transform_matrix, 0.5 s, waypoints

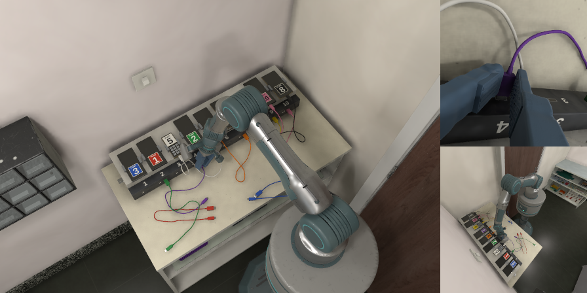R 594 122 839, 4 33 -94, 1 94 33, 14. Base. Camera -120 429 2403, 42 -24 -88, -55 -84 -3
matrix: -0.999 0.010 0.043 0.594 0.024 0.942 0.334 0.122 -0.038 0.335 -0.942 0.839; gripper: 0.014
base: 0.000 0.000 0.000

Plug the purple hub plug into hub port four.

matrix: -0.999 0.001 0.049 0.612 0.017 0.949 0.316 0.122 -0.046 0.316 -0.948 0.839; gripper: 0.008
